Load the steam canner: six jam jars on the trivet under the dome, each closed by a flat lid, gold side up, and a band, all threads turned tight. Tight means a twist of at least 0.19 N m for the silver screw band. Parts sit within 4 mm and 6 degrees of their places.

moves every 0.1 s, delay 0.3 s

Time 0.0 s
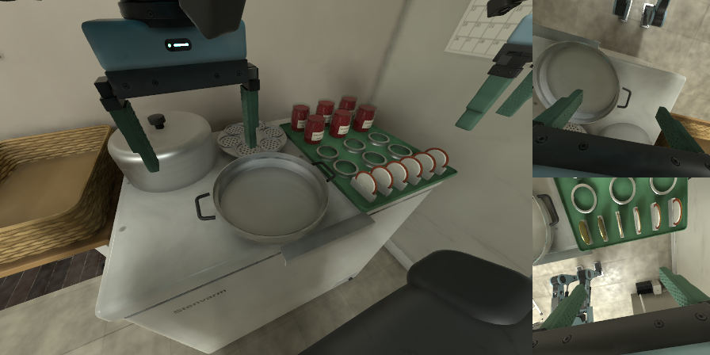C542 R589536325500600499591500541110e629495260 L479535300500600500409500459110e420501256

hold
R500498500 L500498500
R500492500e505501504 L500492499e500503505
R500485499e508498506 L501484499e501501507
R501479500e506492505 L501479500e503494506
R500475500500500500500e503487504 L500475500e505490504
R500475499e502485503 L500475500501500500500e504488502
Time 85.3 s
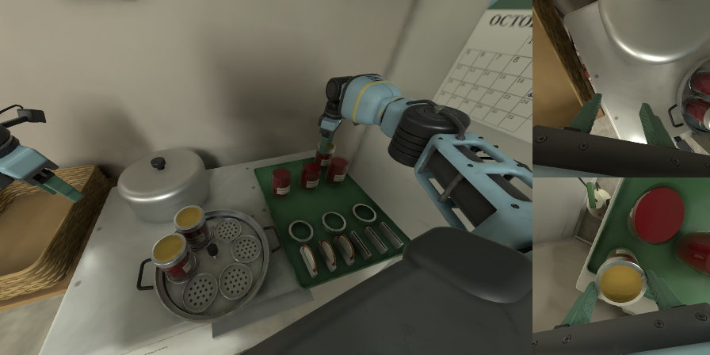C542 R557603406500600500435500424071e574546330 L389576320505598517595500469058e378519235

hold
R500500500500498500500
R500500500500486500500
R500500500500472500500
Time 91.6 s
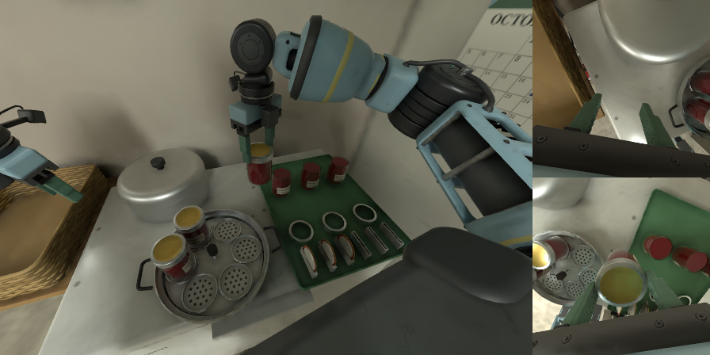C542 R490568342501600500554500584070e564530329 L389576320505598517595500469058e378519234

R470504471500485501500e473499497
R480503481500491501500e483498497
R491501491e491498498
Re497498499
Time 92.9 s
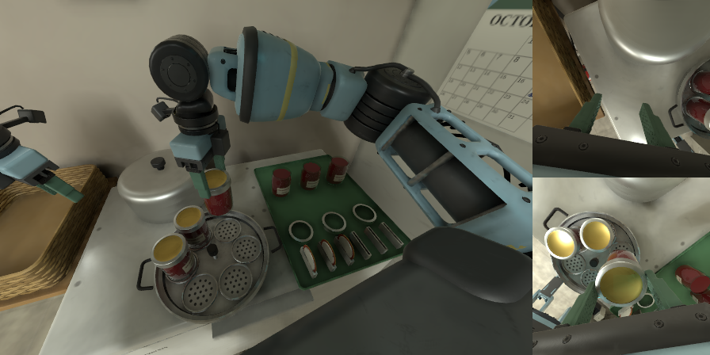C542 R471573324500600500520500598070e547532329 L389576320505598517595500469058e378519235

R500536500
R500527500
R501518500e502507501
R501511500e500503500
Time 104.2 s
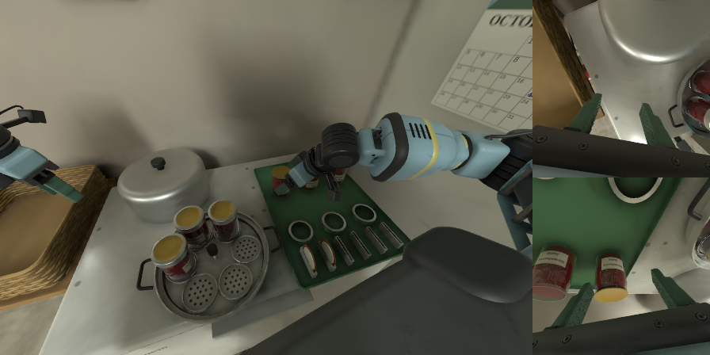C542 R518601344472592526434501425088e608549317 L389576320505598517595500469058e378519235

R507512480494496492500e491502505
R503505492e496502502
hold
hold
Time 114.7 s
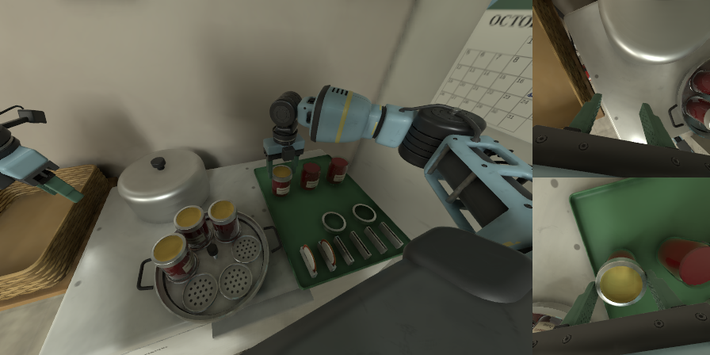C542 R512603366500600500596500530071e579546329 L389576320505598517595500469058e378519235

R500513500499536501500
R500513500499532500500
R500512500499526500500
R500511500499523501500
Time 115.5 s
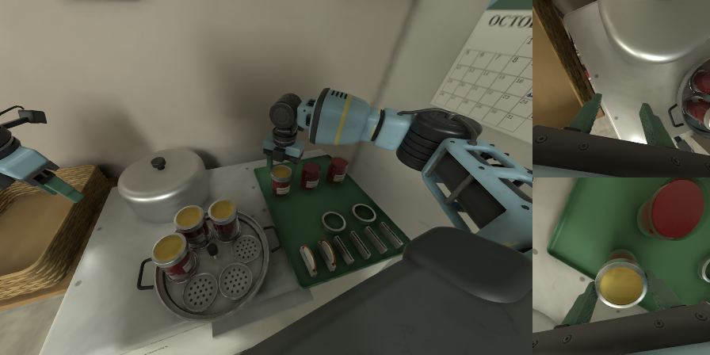C542 R512604367500600501586500450070e579548330 L389576320505598517595500469058e378519235

R501514499499512500500
R501514499499509500500
R500501501500499500500
hold
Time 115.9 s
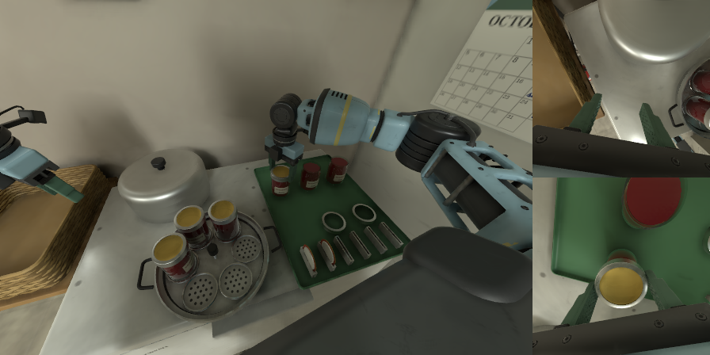C542 R511604367500600500572500430070e579549330 L389576320505598517595500469058e378519235

L500500501
hold
hold
R500491500
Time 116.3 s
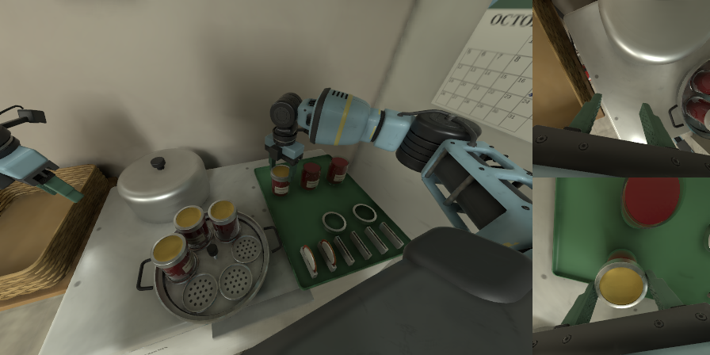C542 R511604367500600500572500431070e579548329 L389576320505598517595500469058e378519235

R498480498500499500500
R491467486500492500500
R484459473500483500500
R479457466500475500500e491479501
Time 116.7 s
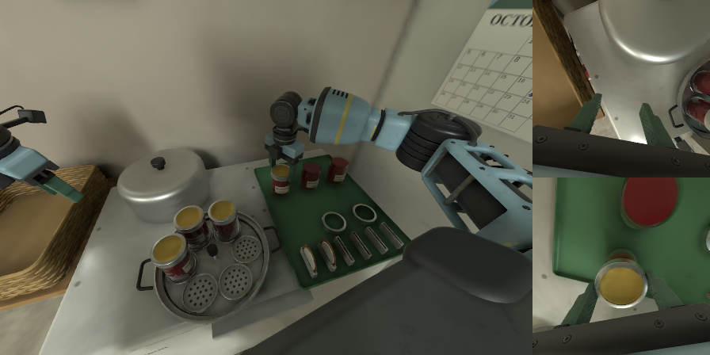C542 R511600366500600500573500431070e579547329 L389576320505599517595500469058e378519234

R477458464500469500500e488479501
R476462462500464500500e486482501
R475466460500459500500e483484501
R474471457500459500500
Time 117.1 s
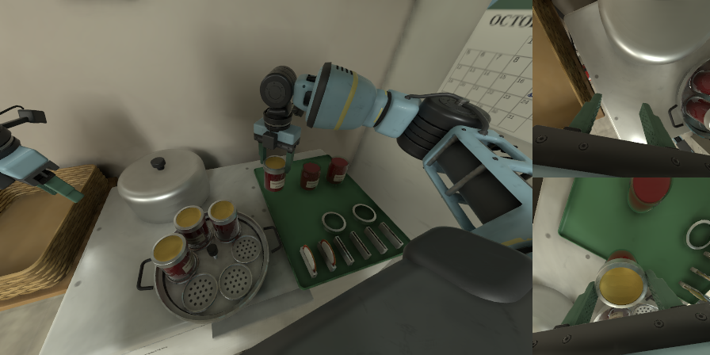C542 R503583353500600500592500461070e576539330 L389576320505598517595500469058e378519235

R472477455500461500500
R471486453500461500500e474484499
R470493451500461500500e473484498
R470498451500463500500e467489497
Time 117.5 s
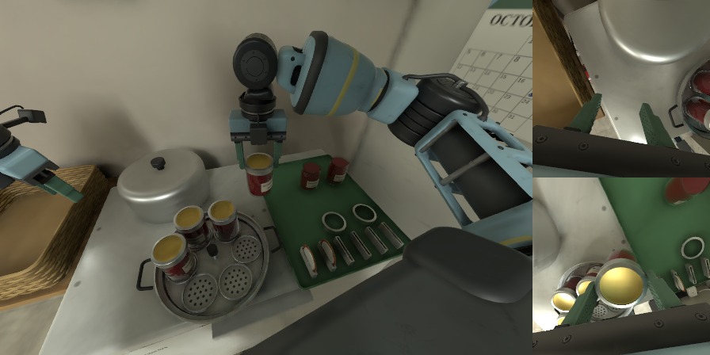C542 R492570334500600500598500521070e567533330 L389576320505598517595500469058e378519235

R470501451500465500500
R469501451500466500500
R470505451500466499500
R470503451500469500500
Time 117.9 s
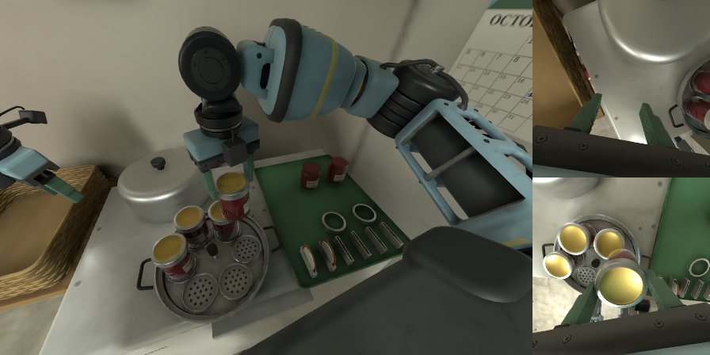C542 R478569313500600500570500571070e552529329 L389577320505598517595501469058e378519235

R472503453499474500500
R479503464499482500500
R486502477500490500500
R493500490500496501500
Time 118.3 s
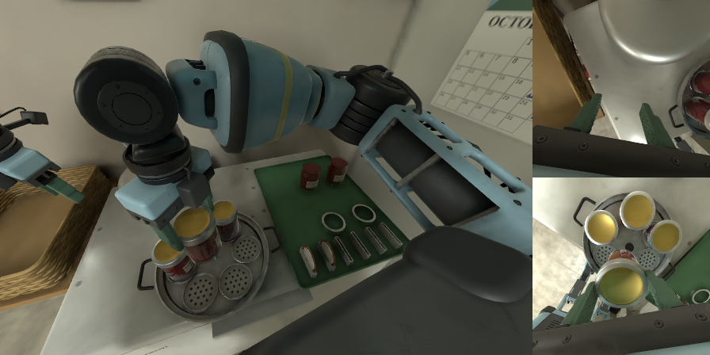C542 R465571291501600500530500595070e533530325 L389577320505599517595500469058e378520235

hold
hold
hold
hold
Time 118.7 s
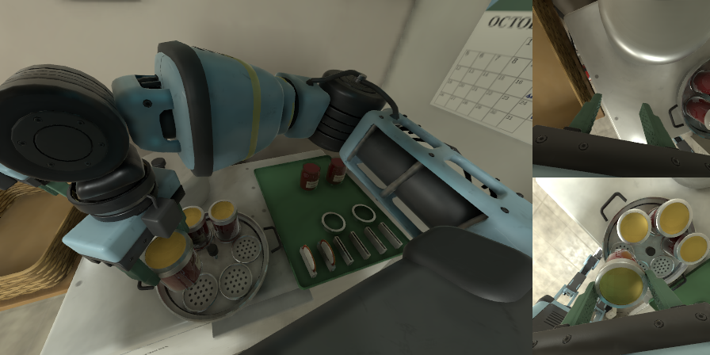C542 R462572285500600500520500598070e528531323 L389577320505598517595500469058e378520235

R502506499e502499501
R504515499
R503526499
R501534500
R501539500
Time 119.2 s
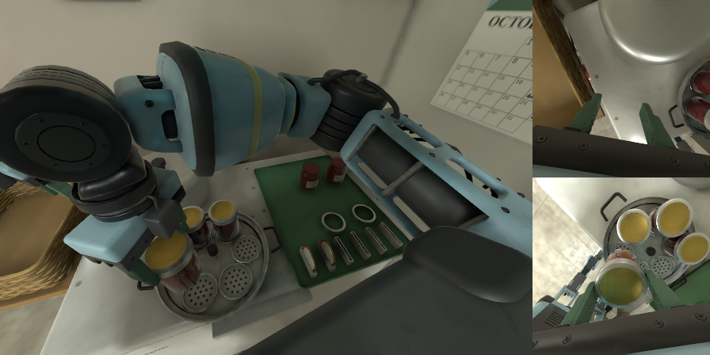C542 R462574285500600500521500598070e529531323 L389577320505599516595500469058e378520235

R501537500
R500528500
R500518500
R500511500
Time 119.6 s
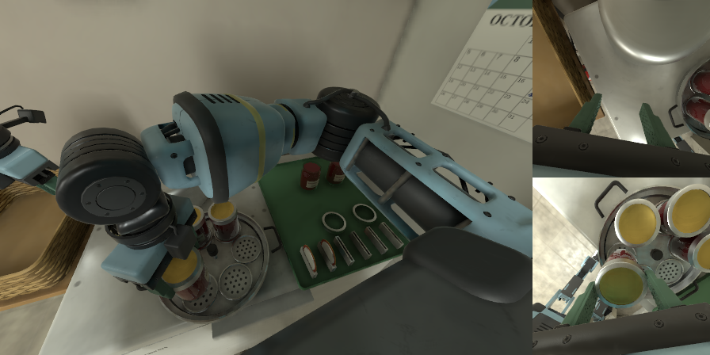C542 R463589284500600500521500598070e529540324 L389576320505598517595500469058e378519235

R500507500
R500503500
hold
hold
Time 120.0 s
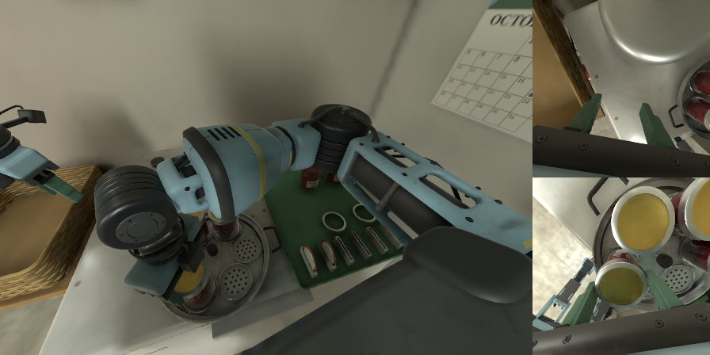C542 R463598285500600500521500598070e529544325 L389576320505598517595500469058e378519235

R501501500501500500514
hold
hold
hold
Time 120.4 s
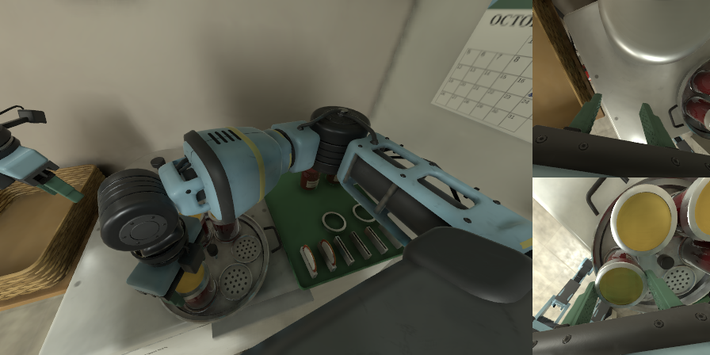C542 R463598285500600500521500598078e529544325 L389576320505598517595500469058e378519235

R499495500
R499487500e499489499
R503479502
R508473507500499501500
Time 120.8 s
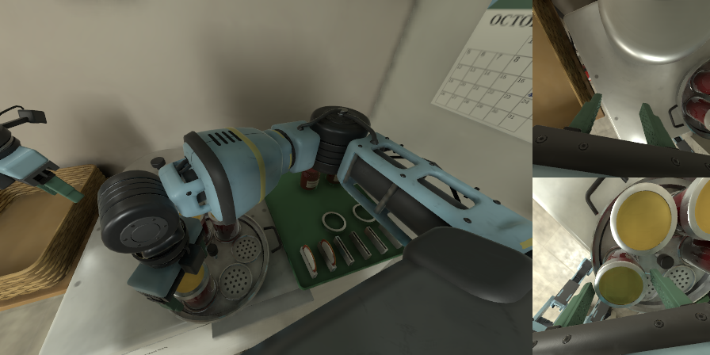C542 R463597285500600500521500598084e529544325 L389576320505598517595500469058e378519235

R518478517500497504496
R530492530501494508500
R539503537502492511500
R542508538502491512500
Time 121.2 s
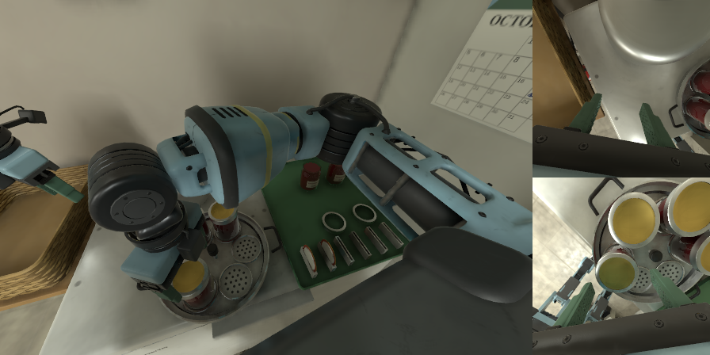C542 R467588289497600501519500598081e535538327 L389576320505598517595500469058e378519235

R543510533501491512500e579515501
R545511526501490513500e584515492
R548510519501490514500
R552511511500490514500
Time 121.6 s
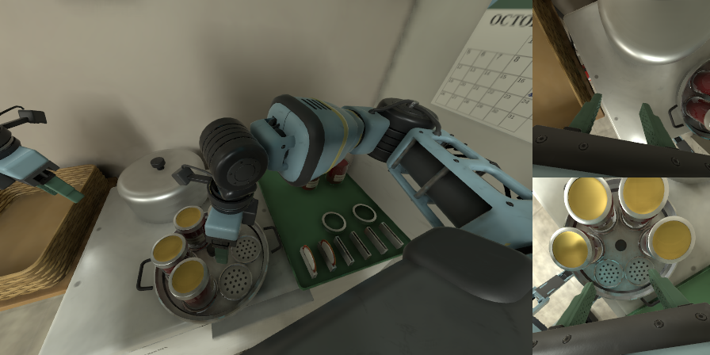C542 R485591304479598501505500600080e568545331 L389577320505598517595500469058e378519235

R554510503499490514500
R554510495499490513500
R554510492499490513500
R554512493498491512500
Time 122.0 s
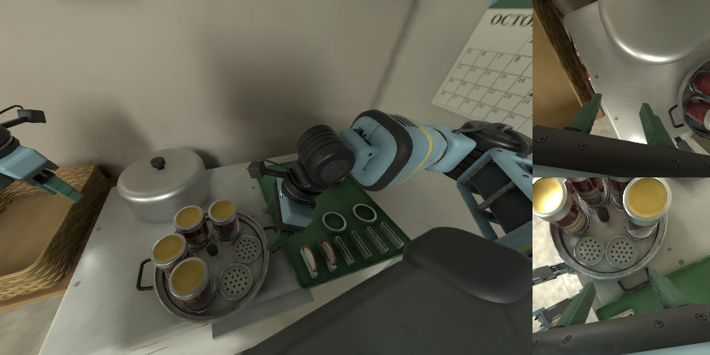C542 R507595309458591495489500599080e606551318 L389576320505598517595500469058e378519234

R553516497498492510500
R551519501498493508500
R542518504498495506500
R529513504499497504500
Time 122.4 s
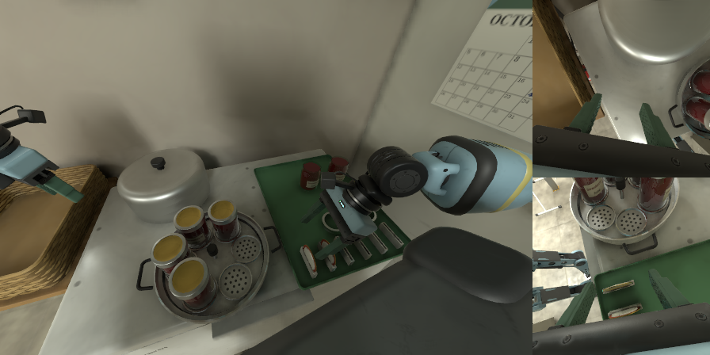C542 R530600306443581486476500597080e634547289 L389576320505598517595500469058e378519235

R516508503500498502500
R506504501
hold
hold
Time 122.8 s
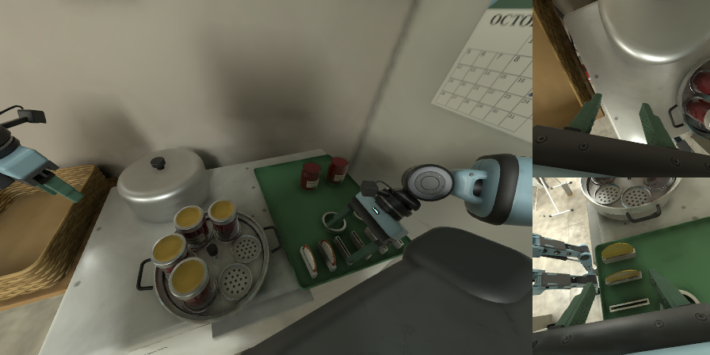C542 R544606308438577482471500596080e640542277 L389576320505598517595500469058e378519235

R494507499
R488514497
R486516497
R487515497
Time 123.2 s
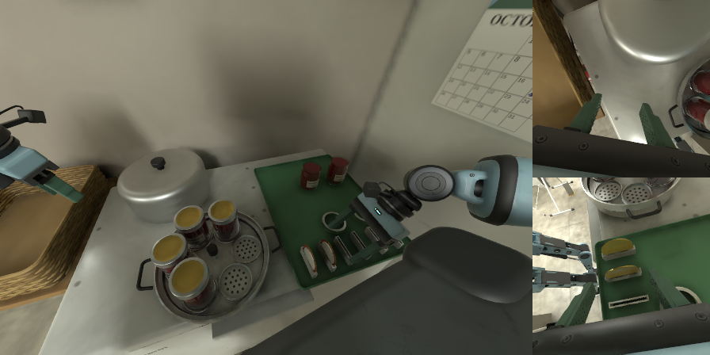C542 R543608308439577482471500596080e639543278 L389576320505598517595500469058e378519235

R489512497
R492509497
R496505498
hold
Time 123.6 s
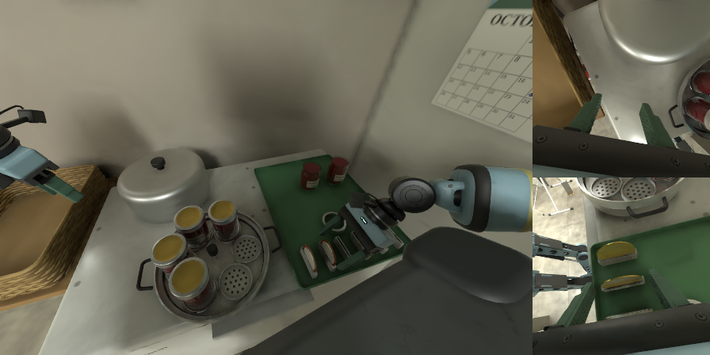C542 R538614306439577481471500596080e637546284 L389576320505598517595500469058e378519235

hold
R500500500500500500481
hold
hold
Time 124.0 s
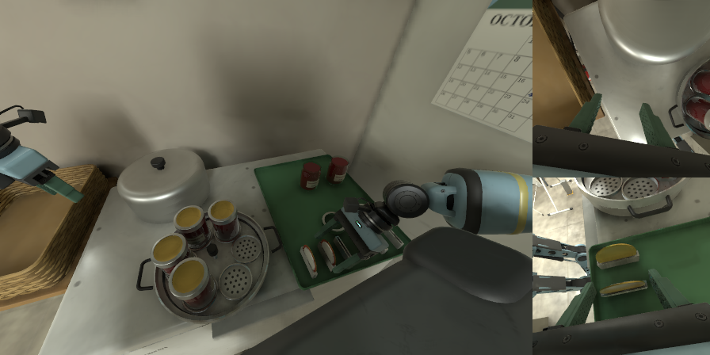C542 R537616305439577481471500596080e636547285 L389576320505598517595500469058e378519235

hold
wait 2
R500492501
R500482501
R500473502500499498500
